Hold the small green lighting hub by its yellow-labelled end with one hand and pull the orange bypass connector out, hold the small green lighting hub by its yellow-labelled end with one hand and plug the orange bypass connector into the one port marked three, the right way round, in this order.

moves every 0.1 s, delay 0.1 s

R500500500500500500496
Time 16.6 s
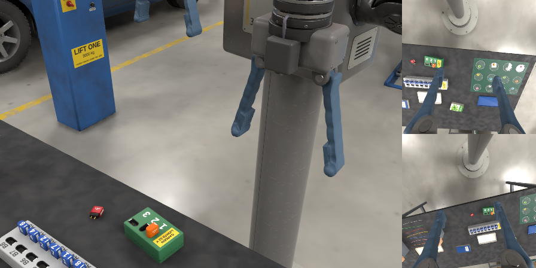C532 R484557438500600500577500436124e425511493 L528575360500600500577500436124e611503347

R500502497500504500500 L498502501501499500500
R499505493499509500483 L495505502503496500493
R498512483499521501500 L489511503508491500500
R497519472498535502486 L483518505513485501495
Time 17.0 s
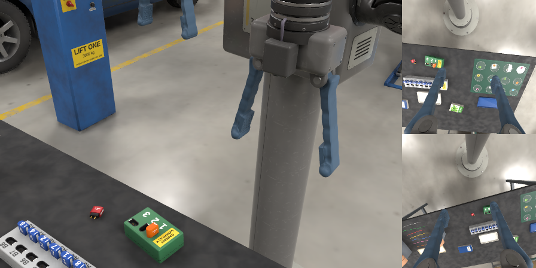C532 R484558436500600500572500431107e425511492 L527576360500600502578501438117e610503347

R497526464497545502500 L478523507517481501500
R497529461495550502487 L475526508519479502496
R497531460494552501500e503528471 L475527509519478502500
R496531460494553501487e504531471 L475528508520477502495
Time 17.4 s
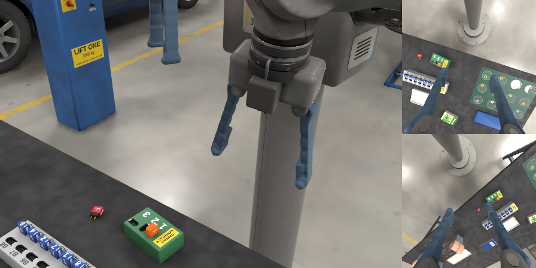C532 R483567425497600497529498404080e426516484 L520583363497598521590512457108e606509344

R496532460493553500500 L475528508520477502500
R496533461493553500487 L475528507520477502495
R497534462492553499500 L475528507519478502500
R497534462492553499487 L476529507519478502495
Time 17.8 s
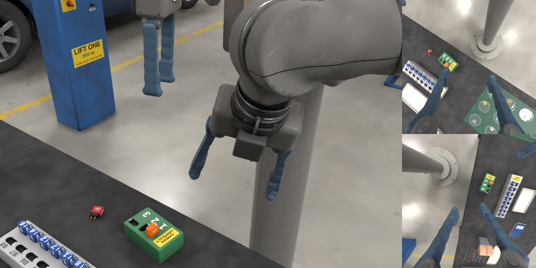C532 R482578412494600494469492405054e427526475 L512593365488591540597520486098e603519340

R497535463492553499500e509538477 L477530507520477502500
R497536464491553498493e511540478 L478530507520477502497
R497537465491552498500e511541480 L478530505520477502500
R496537466490552497500e511531483 L479530505519477502500
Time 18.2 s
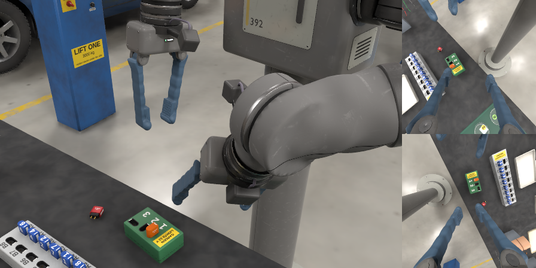C532 R481589399491599490420487442034e430538466 L504603368474580555597521516090e602531338

R497538467490552497500e511523485 L479531505519477502500
R497539468489552497500e510515487 L480531505519477502500
R497540469489552496500e510513487 L481532504520477502500
R497541470488552495500e510511488 L482532504520477502500
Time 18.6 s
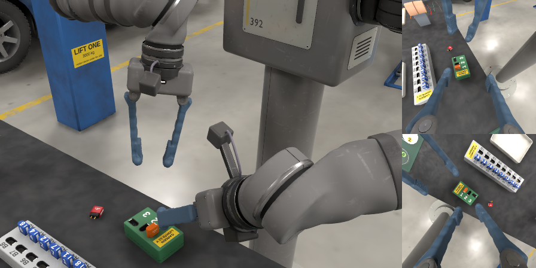C532 R480602388487598487401486500034e434547461 L497613370458566562589515544090e603542338

R497540473488549495500e510511489 L484531503519478502500
R498537477489545495500e509510490 L486529503517480502500
R498530482491536496500e507510493 L490524501513483501500
R498522488493526497500e505510495 L493517500509488501500
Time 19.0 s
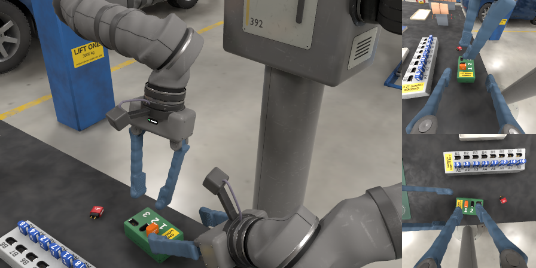C532 R479616379483597483416495554034e438550456 L491623371442552563575504566090e605554339

R499513493495516498500 L496510500506492501500
hold
R500503499
hold
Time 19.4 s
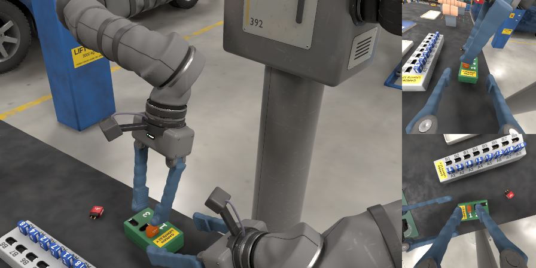C532 R479620377482597481427500569034e439553455 L490627371436547561569500572090e606560340

hold
hold
R500504500500500500496 L497505503500500500495
R500509500500500500491e501500499 L493510507500500500486
R500517500 L487518513
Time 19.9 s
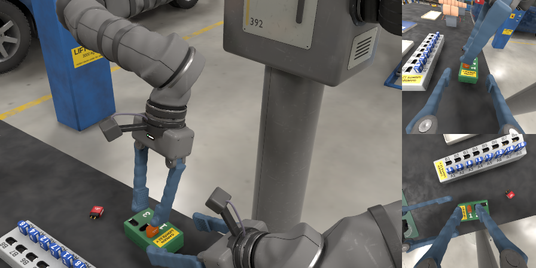C532 R479620377482597481427500569034e439554455 L490627371436547561569500573090e606560340

R500522500 L482522517
R501521500 L483520517
R500515500e502504499 L486514513
R501509500 L492507508
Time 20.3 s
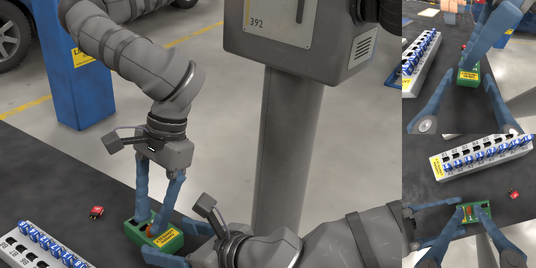C532 R479627377482597481427500569025e440556455 L485633376436547561569500572076e601565341

R500504500
hold
hold
hold
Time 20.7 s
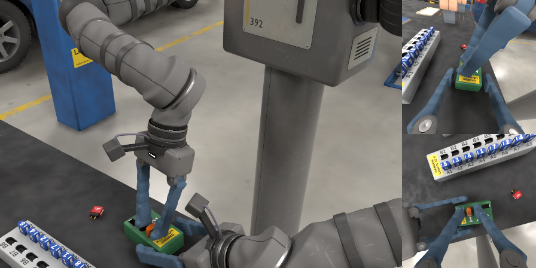C532 R479629377482597481427500569025e440556455 L483635378436547561569500573076e599566341

R500500500500500500475 L500500500500500500460
L500500500500500500460
L500500500500500500460
hold
L500500500500500500460
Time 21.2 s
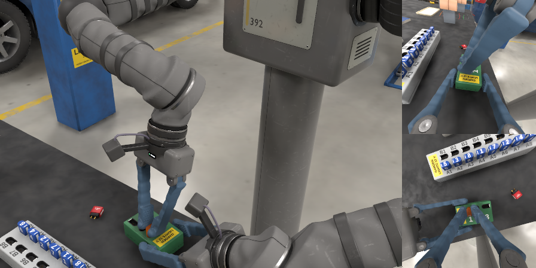C532 R479629377482597481427500569011e440556455 L483635378436547561569500573059e599566341

L500500500500500500490
L500500500500500500490
L500500500500500500490
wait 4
R500499500 L500503501
R500497500 L501505501
R500494500
R500490499
R500485499
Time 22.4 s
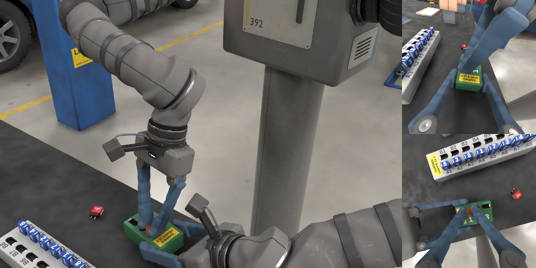C532 R479629377482597481427500569010e440556455 L483635378436546561569500572059e599566341

R500482499
R501484500
R500488501500499500500
R498493502501493500500
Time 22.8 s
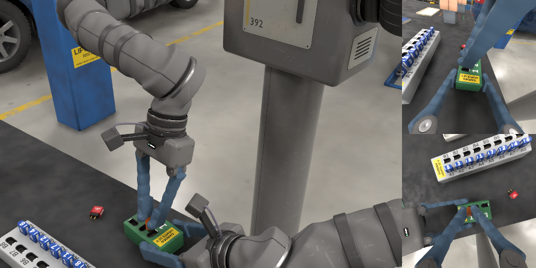C532 R479624377482596481427500569010e440553455 L483635378436546561569500573059e599566341

R497496503501485500500
R494498504501470500500
R491498506500456500500
R489499508500447500500
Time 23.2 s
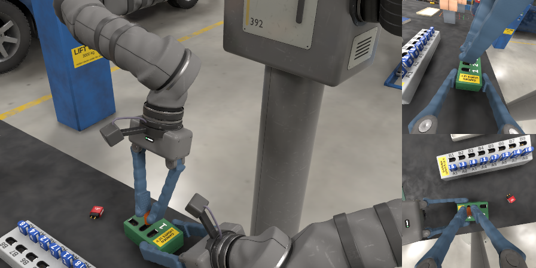C532 R478622378485597479417499556010e437551457 L483635378436546561569500573059e599566341

R489500509500443499500
R489502509500442499500
R489503508500442499500
R489505508500443499500
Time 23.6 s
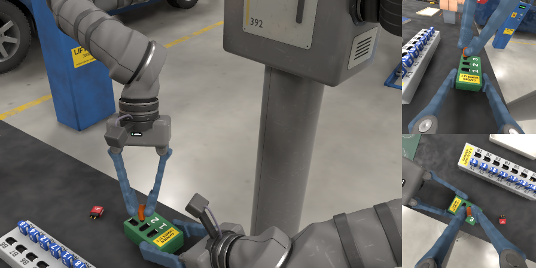C532 R474622380500597475400500496010e430549467 L483635378436546561569500573059e599566341

R489506508499446500500
R491506507499456500500
R494505505499469500500
R497506503500483500500
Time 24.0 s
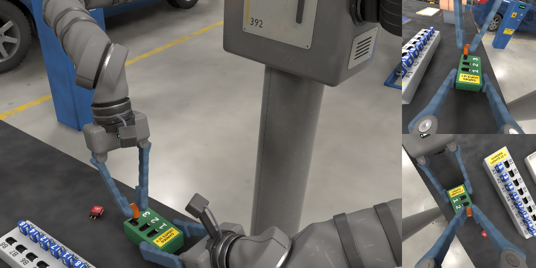C532 R471623383516597479421500439010e427548472 L483635378436546561569500573059e599566341

R498506501
R499505500
R500503500500499500500
hold
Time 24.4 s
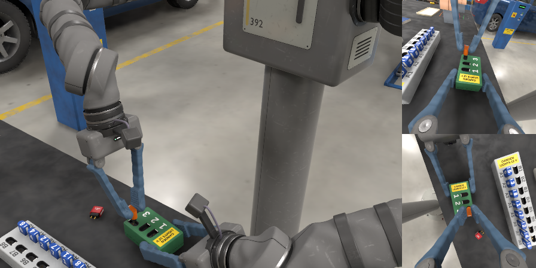C532 R470625384519597482431500428010e427548472 L483635378436546561569500573059e599566341

hold
hold
R500502500
R500505501
R500507501
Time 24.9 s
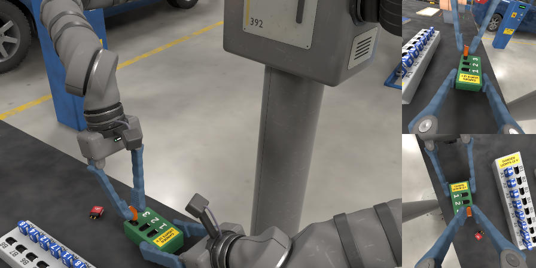C532 R470626384519597482431500428010e427548472 L483635378436546561569500573059e599566341

R500507500
R501507500
R501508500
R501508501
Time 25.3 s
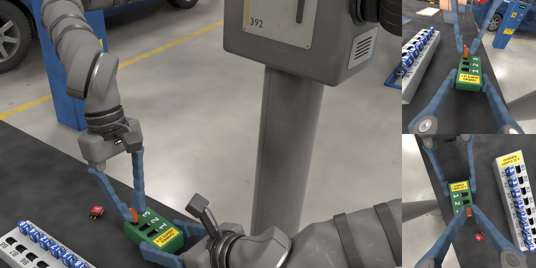C532 R470627384519597482431500428010e428549472 L483635378436546561569500573059e599566341

hold
R500506501
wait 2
R500508501
R500509501
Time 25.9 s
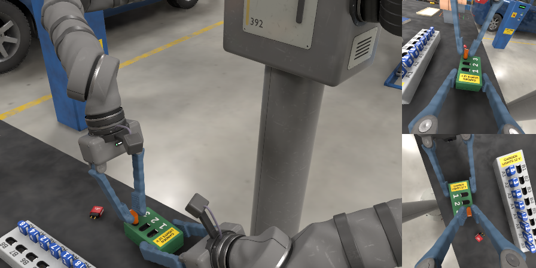C532 R470628384519596481431499427010e427550472 L483635378436546561569500573059e599566341

R500511501
R501512501
hold
hold
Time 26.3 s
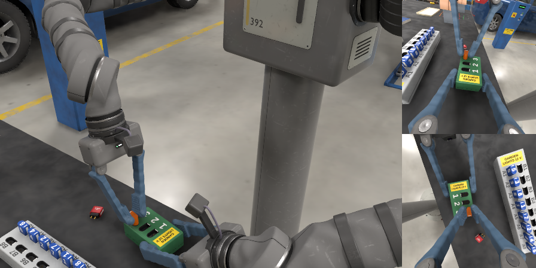C532 R470629384519596481431499428010e428551472 L483635378436546561569500573059e599566341

R500504501
R500501501
R499499500
R499497500
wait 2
R499498500500500500522 L501503500499500499521
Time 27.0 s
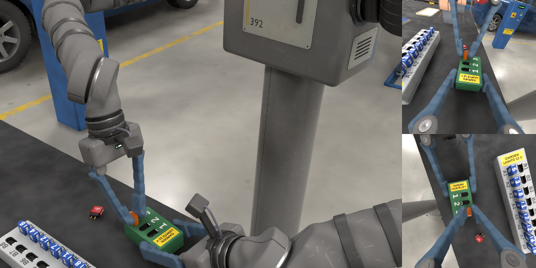C532 R470629384519597482431500428010e428550472 L483635378436546561569500572059e599567341

L500501499
L500500499
hold
hold
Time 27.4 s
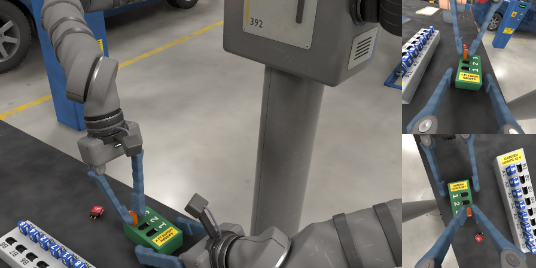C532 R470628384519597482431500428016e428550472 L483635378436547561569500572080e598566341

hold
hold
R500501500
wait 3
R500494500 L505497496500500500503e504495499
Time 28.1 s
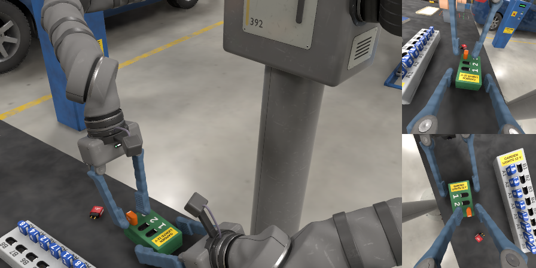C532 R470629384519597482431500428033e428550472 L483635378436547561569500572080e598566341

R500486500 L510491491500500500511e509491498
R500471501 L518480483e519483497
R499459502500500500540 L525468476500500500514
R498450502501500500540 L528458473
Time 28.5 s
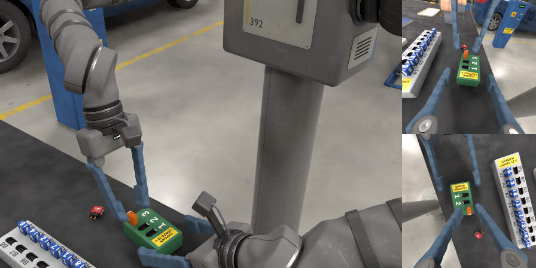C532 R470623384519596482431500428033e427548472 L487631374436547561569500573095e601563340

R497448503501499500540 L526453475
R498454503501499500540 L520457481
R498465503500500500540 L515465486
R499479502500500500539 L509479492
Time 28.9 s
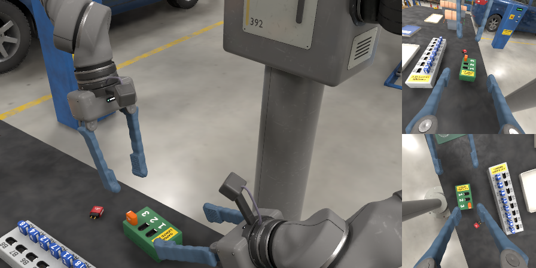C532 R469606385519597482431500427054e426538474 L495617366436547560569500573095e612554340

L504490496
hold
R499499500 L500499500
hold
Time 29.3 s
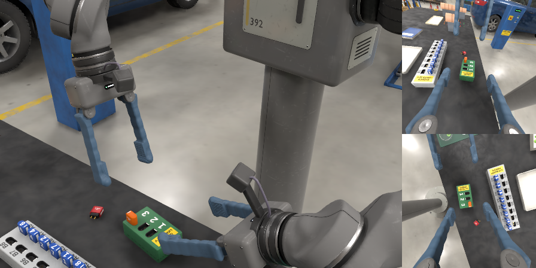C532 R469603385519597482431500427075e426535475 L496613365436547561569500573095e615552340

hold
R500500500
hold
hold
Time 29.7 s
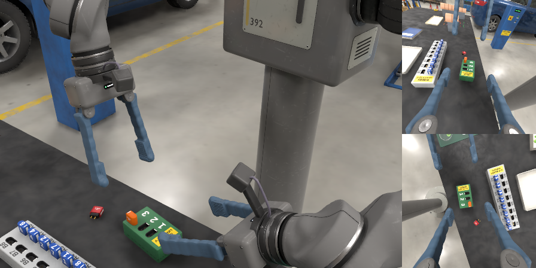C532 R469603385519597482431500427081e426535475 L496613365436547561569500572095e615552340

hold
hold
hold
hold
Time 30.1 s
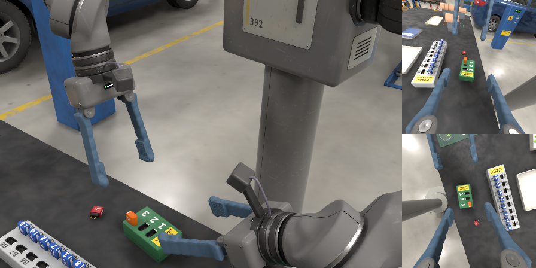C532 R469603385519597482431500427081e426535475 L496613365436547561569500573095e615552340

done
